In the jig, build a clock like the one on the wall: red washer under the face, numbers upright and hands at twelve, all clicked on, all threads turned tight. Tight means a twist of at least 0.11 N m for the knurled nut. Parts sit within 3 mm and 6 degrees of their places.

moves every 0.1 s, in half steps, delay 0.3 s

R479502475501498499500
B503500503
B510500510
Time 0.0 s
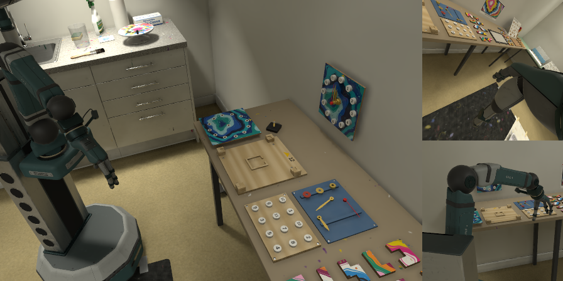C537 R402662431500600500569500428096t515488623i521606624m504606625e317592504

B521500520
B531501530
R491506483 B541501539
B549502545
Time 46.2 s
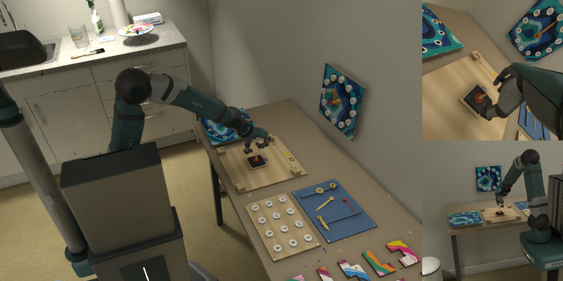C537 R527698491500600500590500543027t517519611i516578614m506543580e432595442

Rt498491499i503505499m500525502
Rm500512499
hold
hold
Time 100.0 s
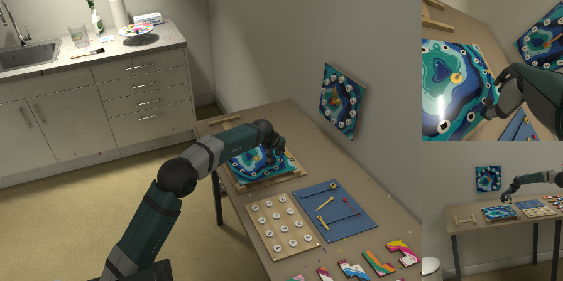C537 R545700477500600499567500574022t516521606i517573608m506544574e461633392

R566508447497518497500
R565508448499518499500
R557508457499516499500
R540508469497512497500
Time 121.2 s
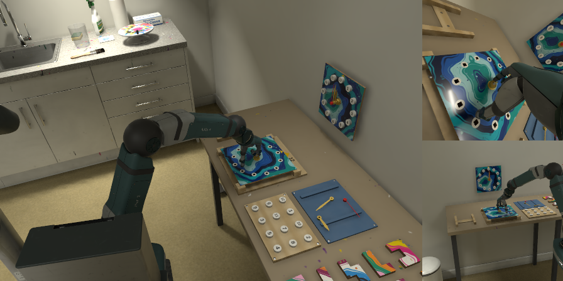C537 R521704486494600494573509568055t516500624i515597625m506543574e441615406

R495500479i499494501
R488500481500502500500i499493501
R481500482
R477500489i501492501
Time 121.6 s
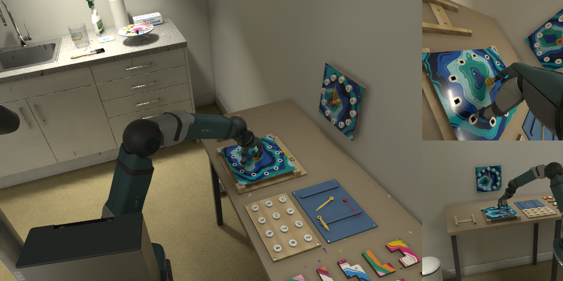C537 R522704483493600494574509567055t516500624i515596624m506543574e440614405

R476500497500498500500
R477500504499496499500
R479500511499494499500
R482500516i502501500
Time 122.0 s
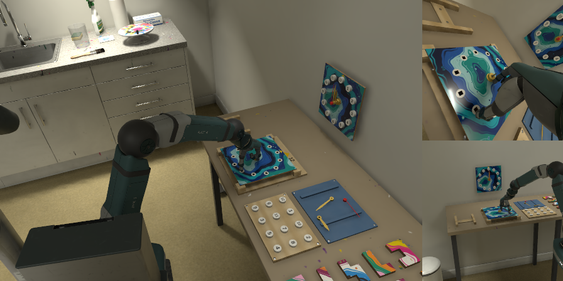C537 R519704480493600494574509566051t516500624i514590625m506543574e438613403

R489500520500496500500i502503500
R498500520i501505500
R502502518i501507500
R508500515i500511500
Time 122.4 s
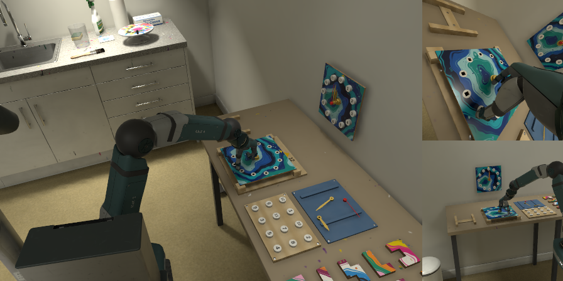C537 R516704482494600494572509569050t516500624i515586626m506543574e437613403

R513500512i500515499
R520502505501502499500i499517498
R521504498501504499500i498517498
R518504492500504500500i498514497
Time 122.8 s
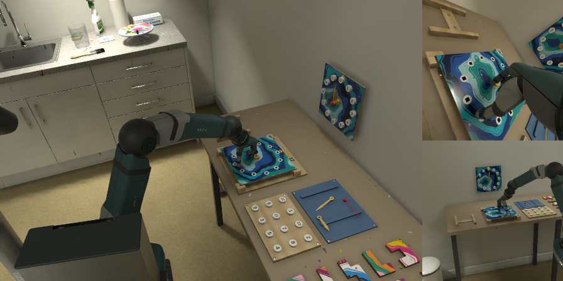C537 R517704485494600493571509569048t516500624i518582627m506543574e439614405

R510500490500504500500i497506498
R500496486i498498500
R498496485500504500500i499493501
R501500484i500492501
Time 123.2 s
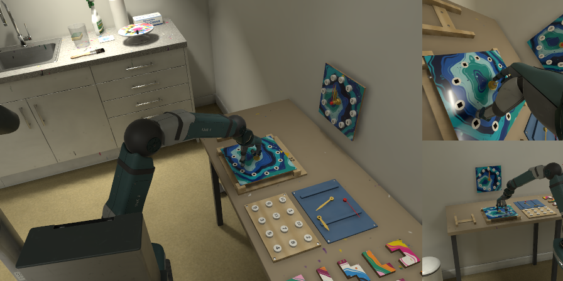C537 R521705486494600494573509568057t516500624i517600625m506543574e441615407

R497502483500502500500i500493501
R488500483i500495501
R484500485i500495501
R484500488i501494501
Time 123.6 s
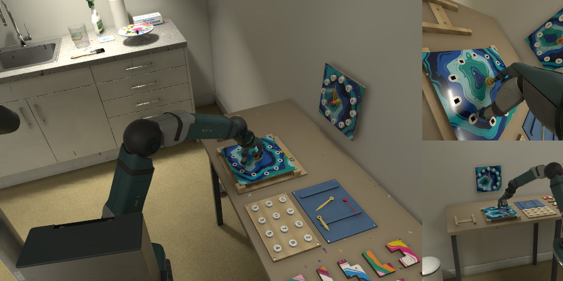C537 R522704483493600494574509567054t516500624i515596625m506543574e441614406

R480500492i501493501
R479500499500498500500
R480500504i501496501
R482500508500496500500
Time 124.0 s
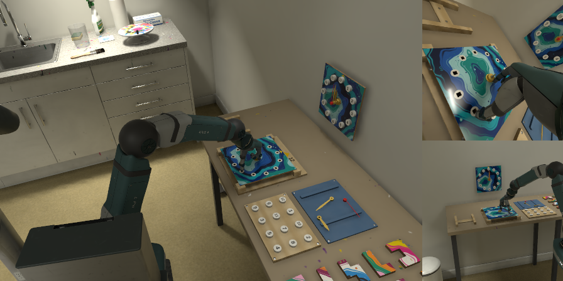C537 R520704480493600494574509566053t516500624i514594625m506543574e439613403

R481500512i502500500
R485500516500496500500i502502500
R491500516500496500500i502504500
R495500517i501506500
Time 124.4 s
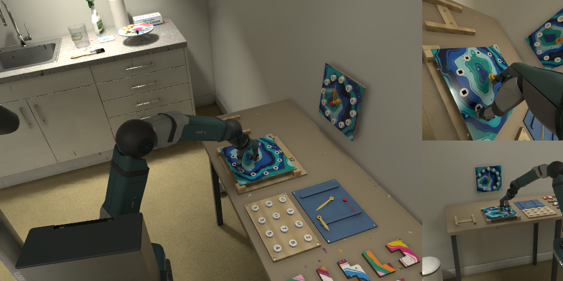C537 R517704481493600494573509567050t516500624i514588626m506543574e437612403

R499500518i501508499
R505500515i501510499
R510500512i500512498
R514500508i499514498
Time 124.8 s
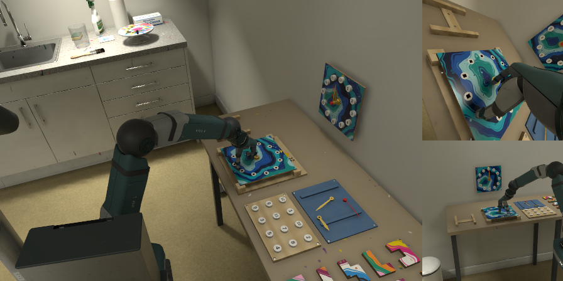C537 R516704484493600494572509569049t516500624i516585627m506543574e437613404

R516502501i499513498
R514502494501502499500i498509498
R512500490501504499500i498503499
R507498487500504500500i498496500
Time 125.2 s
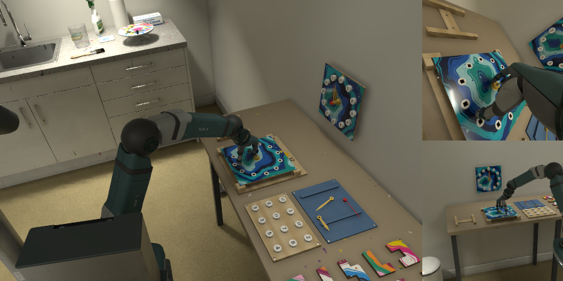C537 R518704486493600494572509569054t516500624i518595625m506543574e439614406

R502498486500504500500i499493501
R499498483
R497500483500502500500i500494501
R491500483i499494501
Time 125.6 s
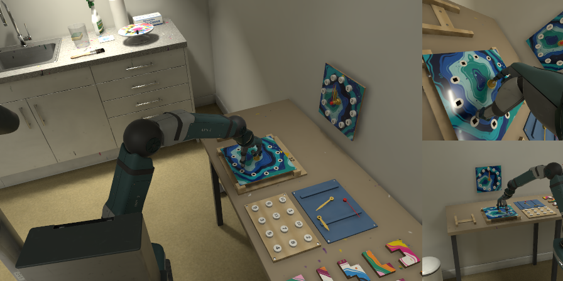C537 R521704485493600494573509567056t516500624i516599624m506543574e441615406

R485502484i500493501
R481500488i500494501
R480500492i501494502
R480500498500498500500i502494502
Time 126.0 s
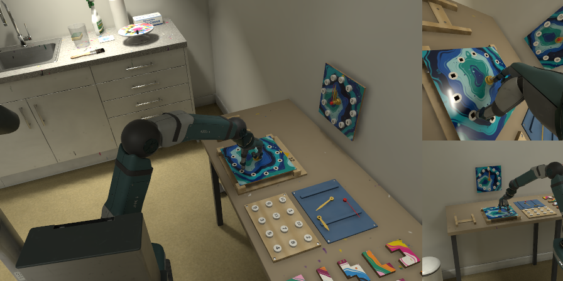C537 R521704481493600494574509566054t516500624i514596625m506543574e440614405

R480500504
R482502508500496500500
R482502511i502500500
R484500518500496500500
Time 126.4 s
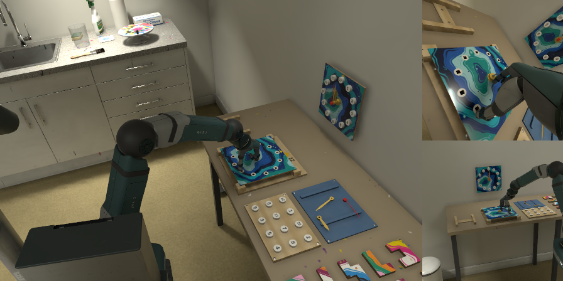C537 R518704480493600494574509567052t516500624i514590626m506543574e438613403

R485500522i503501500
R492502523499496499500i504504499
R498502520499496499500i503507499
R502500518i503510499
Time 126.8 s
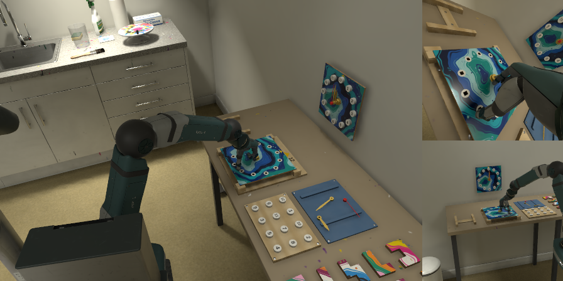C537 R517704481493600494573509568049t516500624i513586626m506543574e437613403

R508498515i501513499
R512498511i501516498
R514498508501502499500i500519498
R519500506501504499500i499523497
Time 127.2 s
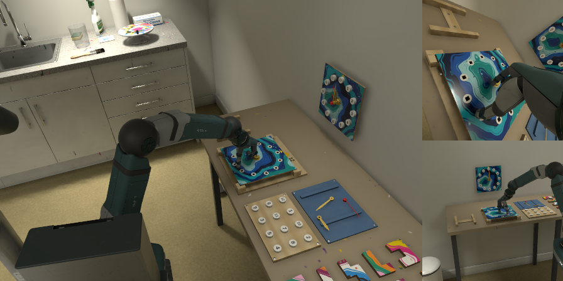C537 R517704485493600493572509569047t516500624i517581626m506543574e438614405

R523500502501504499500i499527497
R533498503501504499500i499529496
R545498501501506499500i497531495
R555498497501508499500i495533494
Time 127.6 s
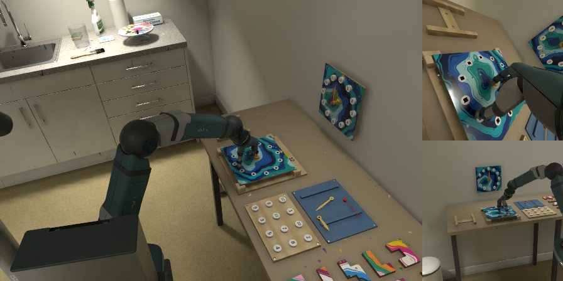C537 R518704485493600493572510569046t516500624i519578626m506543574e441615407

R559502495501508499500i493535494
R554506492i490540493
R546504486504508498500i489546493
Ri488549492
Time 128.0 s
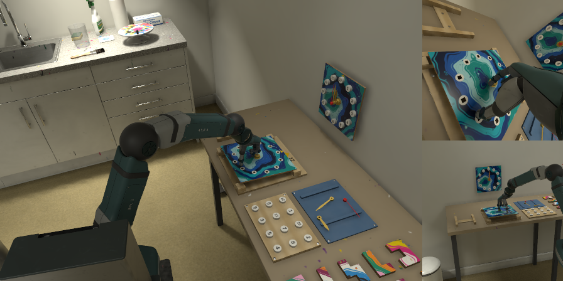C537 R520702485493599493573510568042t516500624i523572625m506543574e445618410

Ri487552489
Ri485554488
Ri484553488
Rt500503500i485543492
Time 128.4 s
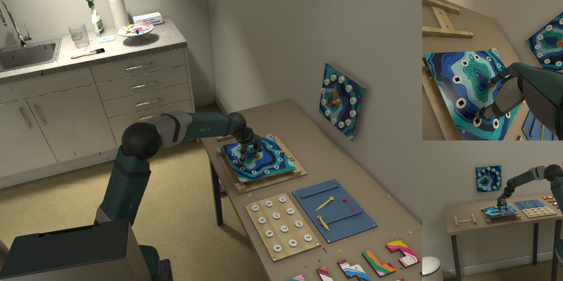C537 R521702485493599493573510567041t516500624i522568625m506543574e446618411

R546506494503502494500t500508496i492517487
R547508508502494489500t500513488i496512483
R542512517505490486500t500512483i497514485
R528520520504490487500t500509486i498505495
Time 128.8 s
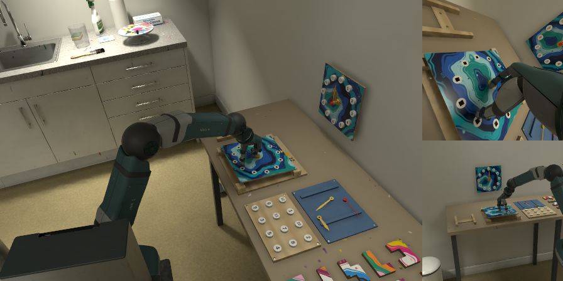C537 R521702485493600493573510568038t516501624i519567624m506543574e446618411

R518512516504494490500t501510492i498509504
R515512511t499500500i498509505
R513514509500500500500t500502499i497513506
R509512508t501504499i497517507
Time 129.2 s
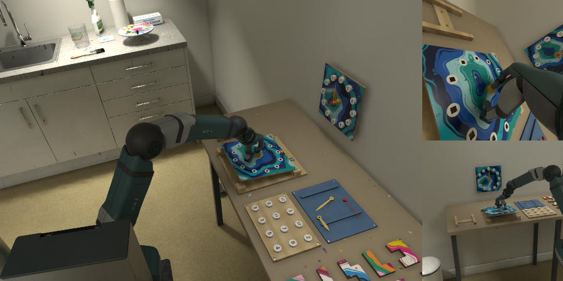C537 R525704489504600495567501574019t516516608i519558602m507543573e447619412

R507514507t501505499i496520508
R509518505t501505499i496522508m499501502
R510520504i495524509
R510524504i495526509
